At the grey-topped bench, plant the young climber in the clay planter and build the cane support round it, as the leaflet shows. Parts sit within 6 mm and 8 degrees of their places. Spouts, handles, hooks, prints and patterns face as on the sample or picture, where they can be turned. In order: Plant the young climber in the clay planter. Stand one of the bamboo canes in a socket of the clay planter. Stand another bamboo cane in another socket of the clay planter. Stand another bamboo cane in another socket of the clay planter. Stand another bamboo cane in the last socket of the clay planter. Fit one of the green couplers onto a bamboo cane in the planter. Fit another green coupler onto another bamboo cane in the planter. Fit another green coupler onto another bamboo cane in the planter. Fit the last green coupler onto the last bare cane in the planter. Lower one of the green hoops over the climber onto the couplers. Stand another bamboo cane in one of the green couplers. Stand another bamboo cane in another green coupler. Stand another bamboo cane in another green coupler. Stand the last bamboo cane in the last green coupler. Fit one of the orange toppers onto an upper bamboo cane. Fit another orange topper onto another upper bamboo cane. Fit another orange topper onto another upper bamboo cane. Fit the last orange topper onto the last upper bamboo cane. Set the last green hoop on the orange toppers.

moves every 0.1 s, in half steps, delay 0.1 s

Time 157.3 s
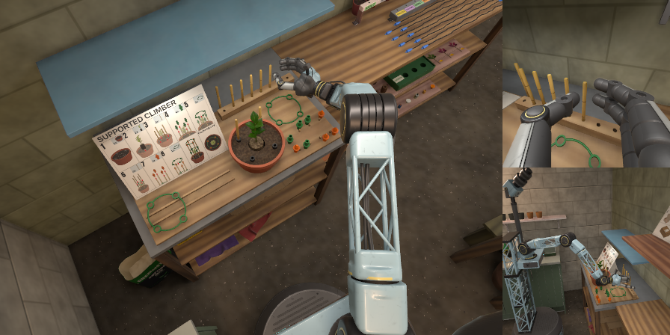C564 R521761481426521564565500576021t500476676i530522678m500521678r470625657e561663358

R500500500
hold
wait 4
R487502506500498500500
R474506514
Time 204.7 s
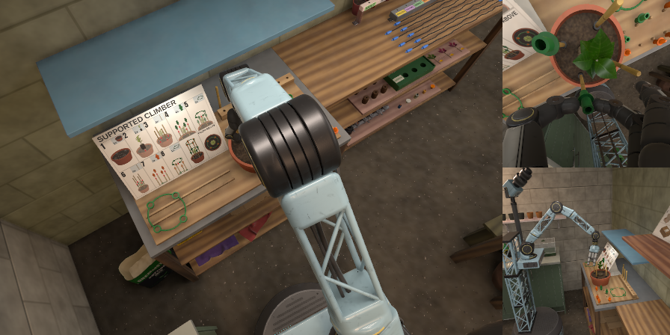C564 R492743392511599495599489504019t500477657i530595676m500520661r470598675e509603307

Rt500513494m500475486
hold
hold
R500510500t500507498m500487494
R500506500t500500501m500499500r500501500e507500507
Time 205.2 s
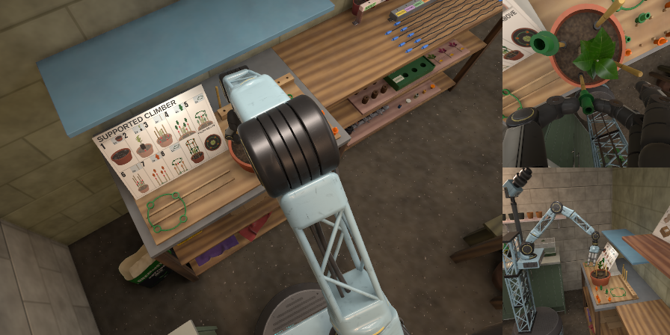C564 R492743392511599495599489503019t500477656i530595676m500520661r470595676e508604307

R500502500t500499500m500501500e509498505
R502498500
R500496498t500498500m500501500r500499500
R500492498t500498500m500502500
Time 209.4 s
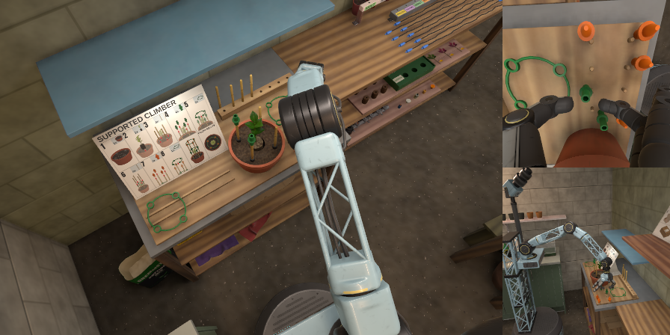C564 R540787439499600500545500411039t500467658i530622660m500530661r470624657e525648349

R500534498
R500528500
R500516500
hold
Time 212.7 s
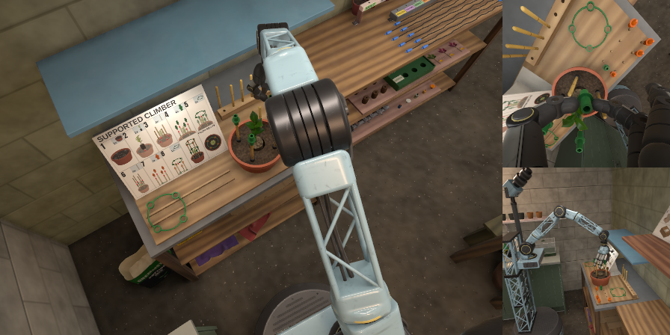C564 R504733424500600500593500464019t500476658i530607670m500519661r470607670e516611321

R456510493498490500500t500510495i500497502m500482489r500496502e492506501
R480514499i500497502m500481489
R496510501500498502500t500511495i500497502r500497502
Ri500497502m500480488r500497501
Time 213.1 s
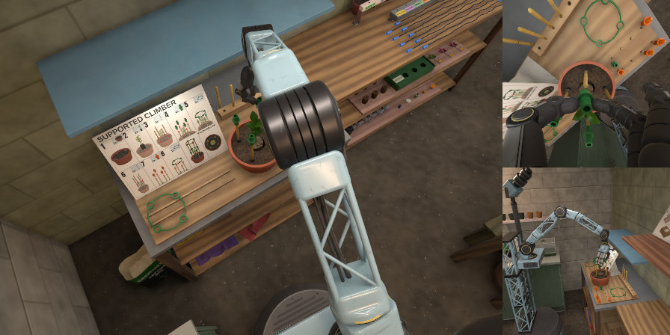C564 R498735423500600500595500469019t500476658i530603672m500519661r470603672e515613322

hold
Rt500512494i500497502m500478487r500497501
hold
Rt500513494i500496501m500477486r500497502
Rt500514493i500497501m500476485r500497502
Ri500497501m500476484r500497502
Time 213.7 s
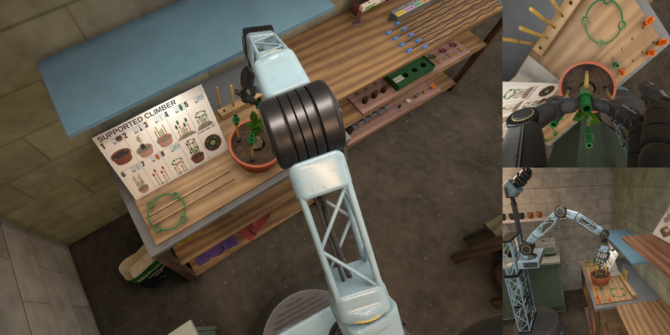C564 R498735423499600500595500469019t500476658i530598675m500519661r470599674e515613322

hold
hold
R501502508495500491500i500498501r500498501
R504504514490500485500
R500508514492500485500
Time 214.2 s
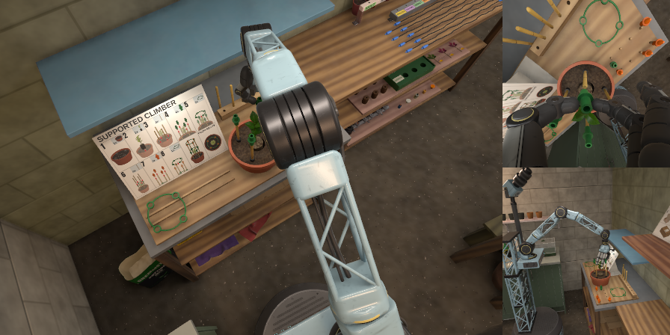C564 R498735424505600496595494469019t500476658i530595676m500519661r470595676e513616324

R503508510494500489500
R503506504
R500510502
R500510500
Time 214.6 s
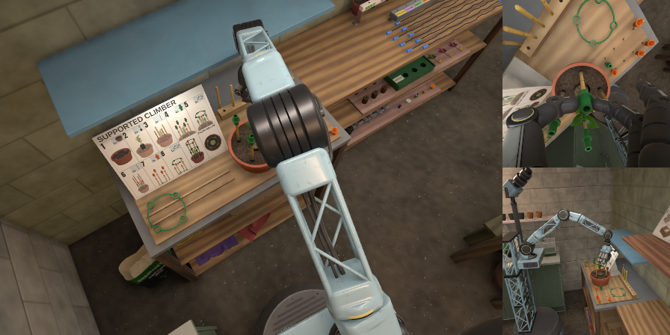C564 R499737426510599493595489469019t500476658i530595676m500519661r470595676e510621326

R500510500
hold
R500506500
hold
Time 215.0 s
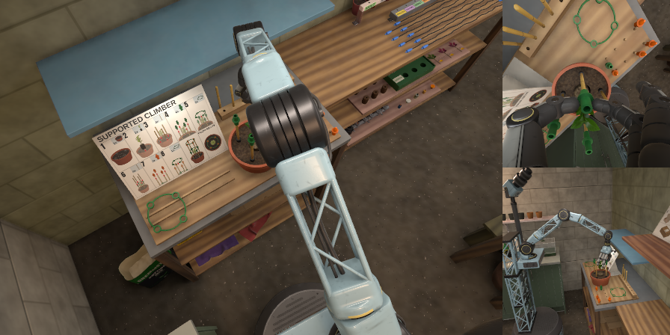C564 R499738426510599494595489469019t500476658i530595676m500519661r470595676e510621327

hold
R500508498
R500510498
R500510498
hold
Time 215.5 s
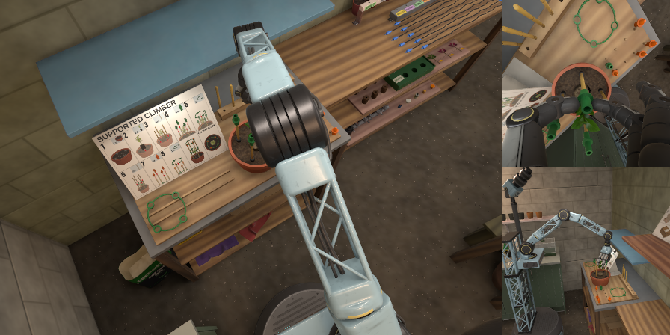C564 R499738426510599494595489469019t500477657i530595676m500519661r470595676e510621327

hold
R500512500
R500514500
Rt500513495
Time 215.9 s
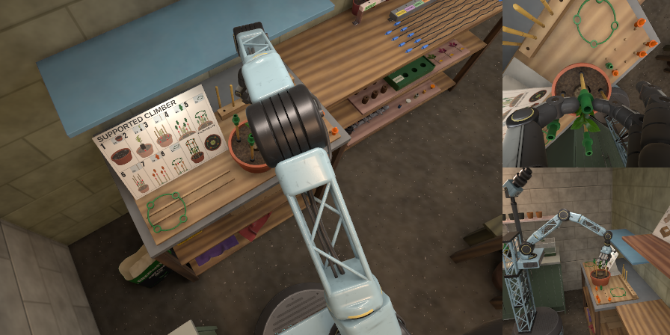C564 R499739426510599494595489469019t500477657i530595676m500519661r470595676e510621327

hold
hold
R500520498
R500528498m500475483
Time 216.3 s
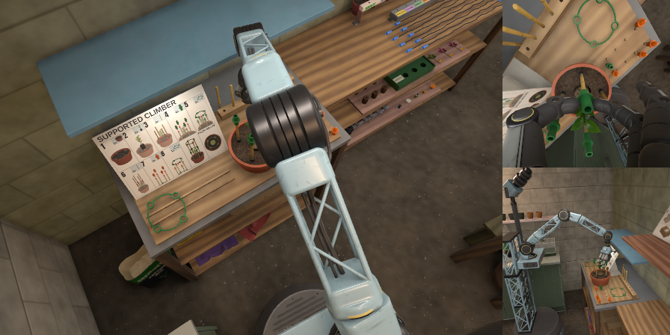C564 R499739426510599494595489469019t500477657i530595676m500519661r470595676e510621327

R500534498
R500536500
R504532499
R506526501
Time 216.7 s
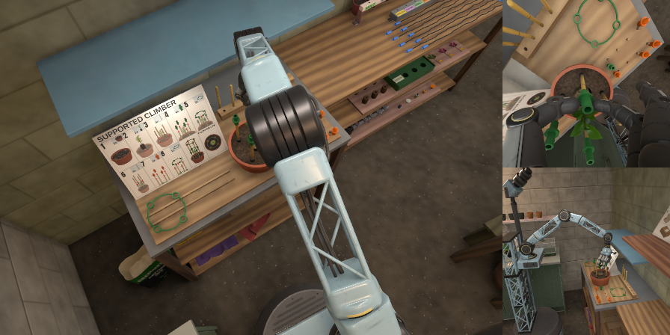C564 R499743426510599494595489469019t500477657i530595676m500520660r470595676e509623328

Rt500513494m500476486
hold
hold
R500512498t500506498m500486494
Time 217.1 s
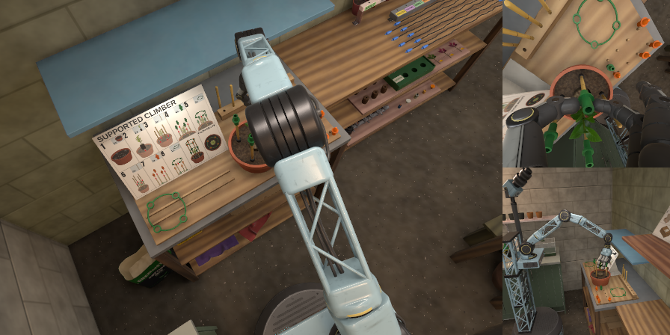C564 R500743426510599494595489469019t500477656i530595676m500520660r470595676e510623328

R500506500t500500501m500499500
R500502500t500499500m500499500
R502498498t500498500m500501500
R502496498
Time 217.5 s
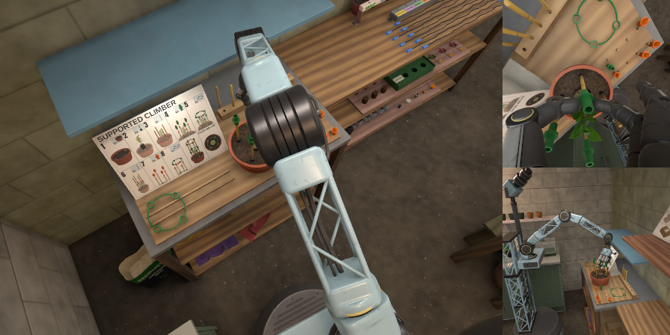C564 R500743426510599494595489469020t500476656i530595676m500520660r470595676e510623328

R500492500t500498500m500502500
R500476500t500494501i500502499m500505500r500502499
R500458500t500490501i500515492m500509500r500515492
R502450500t500490501i500517491m500508500r500522487
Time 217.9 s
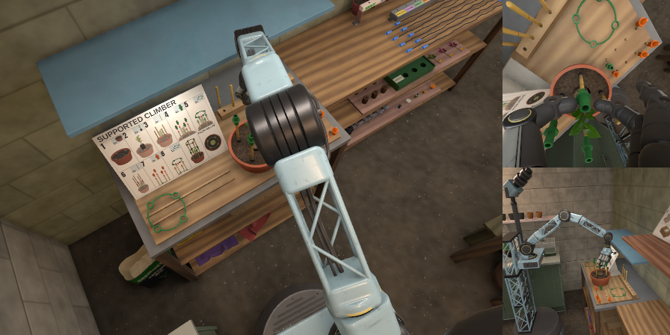C564 R500738426510599494595489469031t500470657i530599674m500525660r470599674e510621327

R510458497500494500500t500496500i500516490r500521486
R525466494500482502500i500515489r500514490
R543472487502472502500t500502500i500513490r500509493
R556480485502466502500
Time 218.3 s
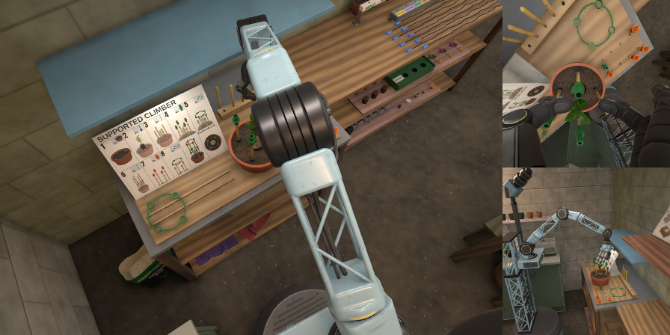C564 R505731425510599496598490481040t500466657i530620661m500530661r470622659e514615323

R558490485502464502500r500502498
R557498487502464502500r500501499
R557502489502464502500i500501499
R553508492500466502500r500503497
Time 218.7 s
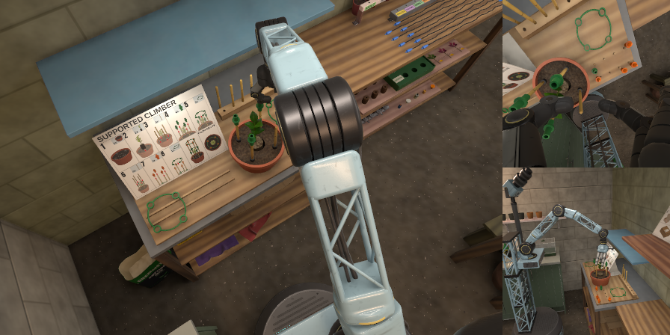C564 R517730422509600500599491508039t500467658i530624658m500530661r470622659e523608320

R550514494500466502500
R544520495502464502500
R540522496502464502500
R536526498500466502500
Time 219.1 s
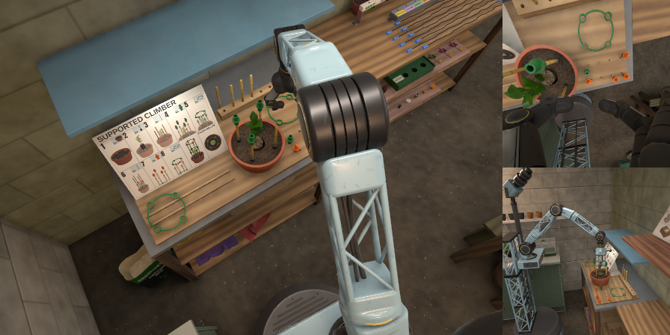C564 R526733421507600503595493531039t500467658i530624657m500530661r470622659e529605320

R535532503500466502500
R529538502500466502500
R523538503501464504500
R521542505500464502500
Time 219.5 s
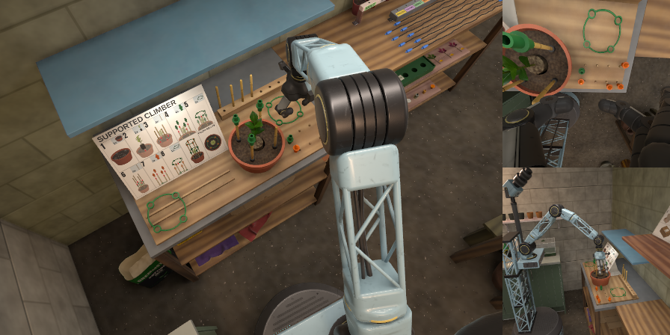C564 R533741421504600504581494558039t500467658i530624657m500530661r470622659e537607323

R519546505498466502500
R513548504498466502500
R509550505498464502500
R505552505498464500500
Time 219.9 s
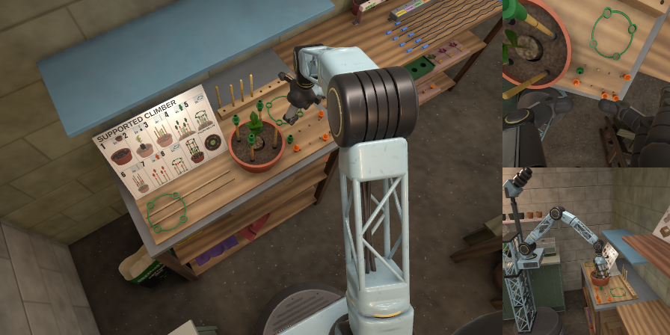C564 R536752423501600503563496578039t500467658i530624657m500530661r470622659e543611329

R501556508498466500500
R497556507500466500500
R495556505500466502500e523534529
R490558502498464500500e521538529
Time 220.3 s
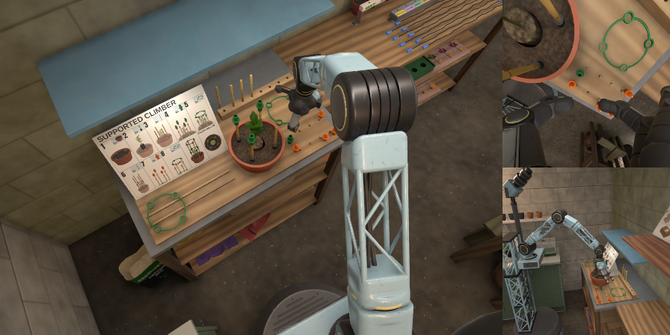C564 R536764424500600502540498591039t500467658i530624657m500530661r470622659e547619335

R486562502498464500500
R482566499498466500500
R479564497498468500500
R481556497500474500500
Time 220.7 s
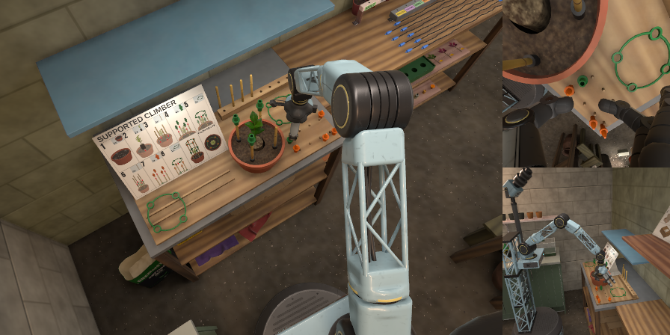C564 R533776424500600500518500598039t500467658i530624657m500530661r470622659e549626340

R485542496500480500500
R491522495
R498506498
hold
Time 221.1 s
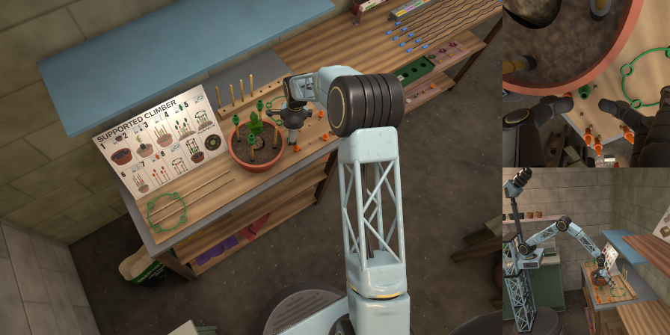C564 R530784423500600500506500600039t500467658i530624657m500530661r470622659e548632344

hold
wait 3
R502516498
R503532493500498502500
R501542496
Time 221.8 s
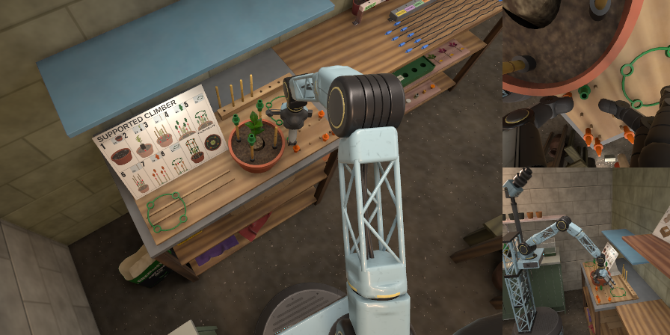C564 R530786423500600500506500600039t500467658i530624657m500530661r470622659e549633345

R502538498500500500500
R500534500
R500530498
R500518498
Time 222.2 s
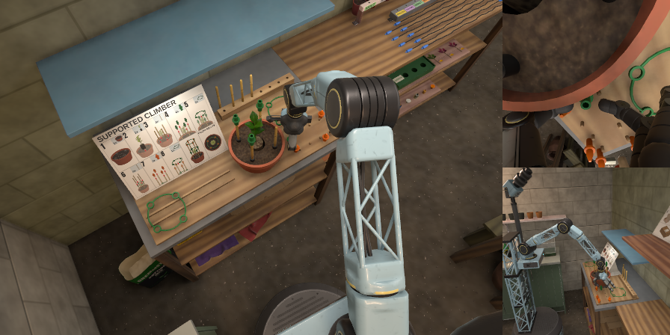C564 R530794422500600500506500600039t500467658i530624657m500530661r470622659e548638348

R500504500
hold
hold
Rt500502500m500498499r500503497
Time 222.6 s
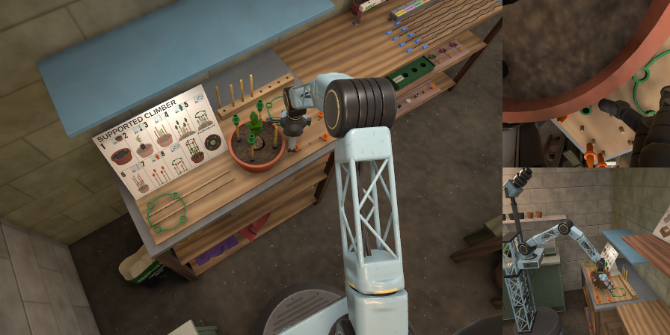C564 R530795422500600500506500600039t500467658i530624657m500530661r470622659e548639348

Rt500505500m500494499
Rt500505500m500495500
Rt500504500m500495500r500503497
Rt500503500m500495500
Rt500503500m500495500
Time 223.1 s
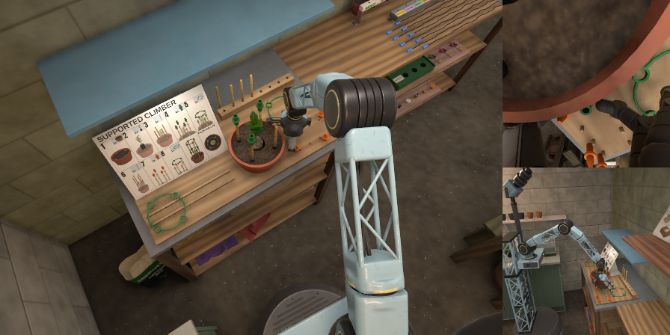C564 R530795422500600500506500600028t500472658i530624657m500524660r470621660e548639348

Rt500503500m500495500
Rt500504500m500495500
Rt500504500m500495500
Rt500502498i500498502m500495497r500502498
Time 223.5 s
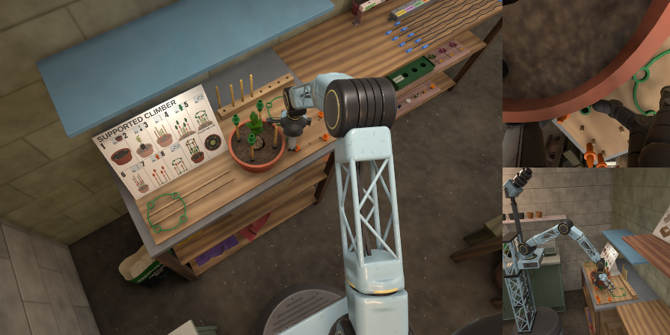C564 R530795422500600500506500600021t500475659i530624657m500520661r470621660e548639348

R500498500i500496504r500501499
R500484500t500503498i500494505m500494497r500501499
R500468498t500504498i500496503r500501499
R505456495500504500500t500505498i500497502m500494498r500500499
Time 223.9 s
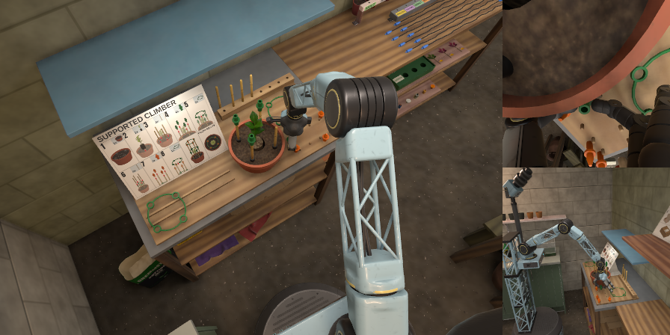C564 R530792422500600500506500600020t500475658i530619662m500518659r470619662e548636347

R513450492500510502500i500496503m500493498
R518434487500514502500t500506498i500495504m500492497r500501499
R521416479498518502500
R517402477498522502500t500507497i500496503m500490495r500503498
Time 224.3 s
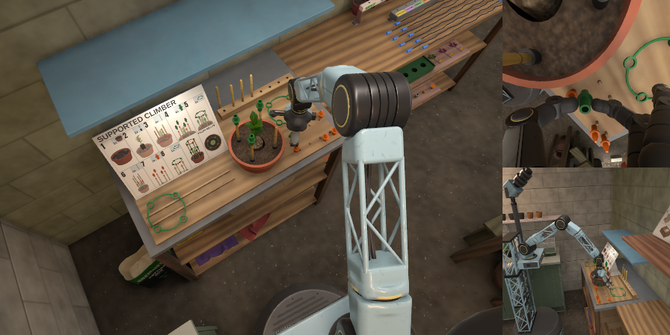C564 R534778419498600500516500599019t500475658i530614665m500518660r470614666e550625340

R509400476498524502500
R496400476498524502500t500508496i500497502m500488494r500502499
R486400474500526502500e495434444
R476402473500526500500t500509496i500497502m500486494r500498501
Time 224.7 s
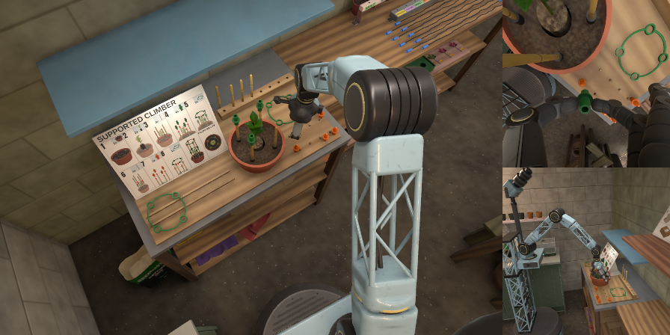C564 R533756414497600501534500594019t500475658i530611668m500518660r470616665e550610328

R467406471498524498500i500496502m500486493
R451416469496522499500t500510495m500485492
R440428467495520497500i500497502m500484492r500503498
R443450468497514496500
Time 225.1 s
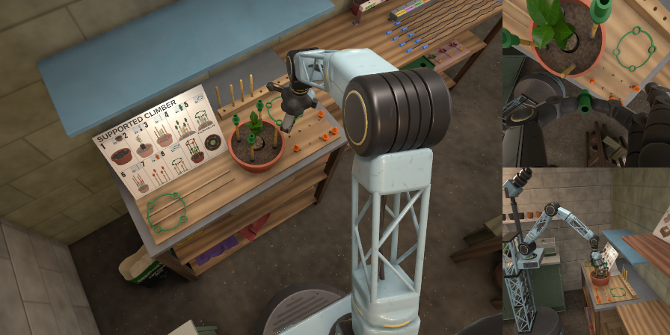C564 R524738407498600501550500587019t500475659i530607670m500518661r470610669e544599316

R449470471497510496500t500512494i500497502m500483490r500503498
R469492483498506498500
R487506492498504500500i500496502m500481489r500499501
R498508498
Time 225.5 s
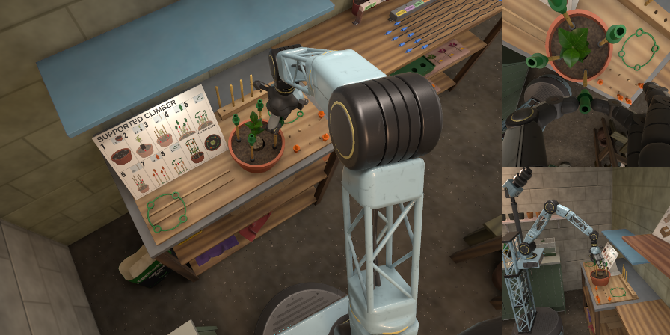C564 R517735403500600500554500584019t500476659i530604672m500518661r470613667e539597312

R498504500t500513493i500497502m500480489r500498501
Rt500514493i500497502m500479488
R500500500t500514492i500497502m500479487r500498501
Rt500515492m500478487r500495503
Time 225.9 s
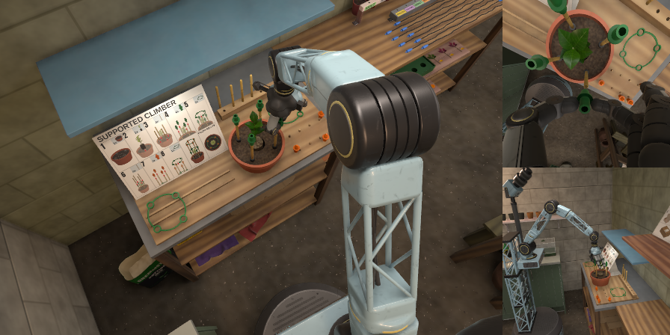C564 R516735403499600500555501584019t500476659i530601674m500518661r470610668e539597313

Ri500498501m500477486r500494504
Rt500516491r500493504
hold
Ri500498501r500497502
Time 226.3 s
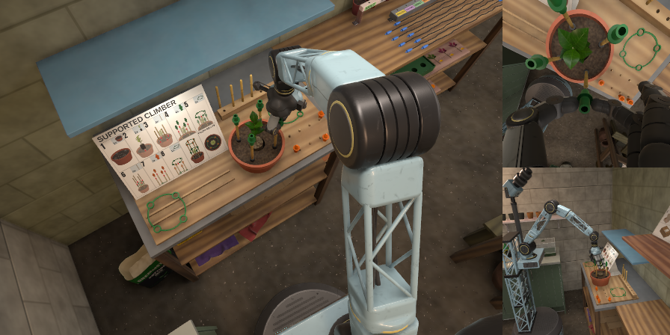C564 R516735403499600500555501584019t500476659i530599675m500518661r470602673e539597313

Rr500496502
hold
Rr500499500
R496500503500500498500i500499500r500499500
R491502505497500496500r500498501
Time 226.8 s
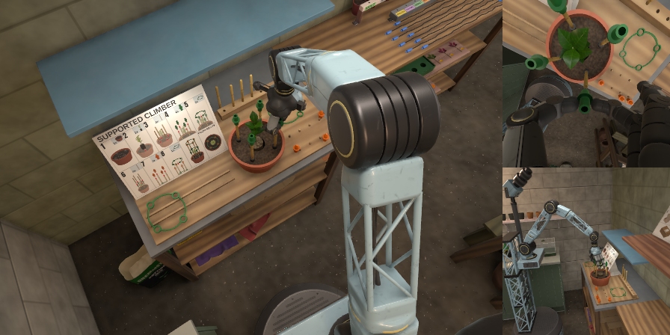C564 R516735403500600500555501584019t500476659i530597676m500518661r470599675e539597313

R489504508497500496500
R491504507497500496500i500498500r500497501
R495502505
R496504503498500498500
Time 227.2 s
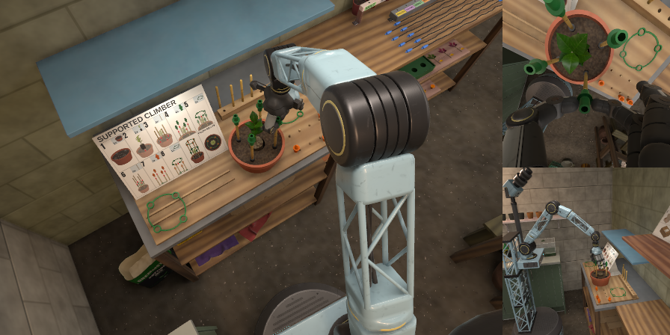C564 R514736405502600498555501584019t500476659i530595676m500518661r470596676e537599315

R498508500
R500510500
R500510500
R500510500
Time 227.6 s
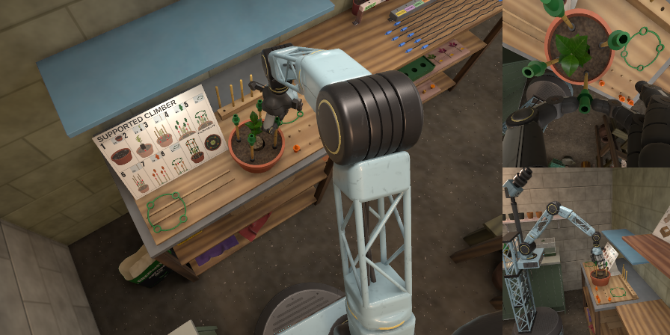C564 R514737405503600497555501584019t500476659i530594676m500518661r470595676e536601316

hold
hold
hold
R500508498
R500510498
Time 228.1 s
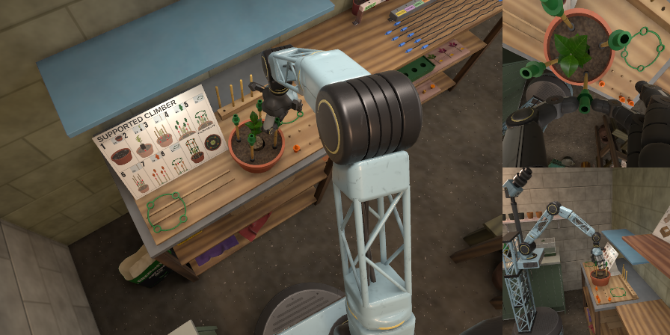C564 R514738405503600497555501584019t500476659i530594676m500518661r470595676e536601316

hold
hold
R500510500
R500514500
hold
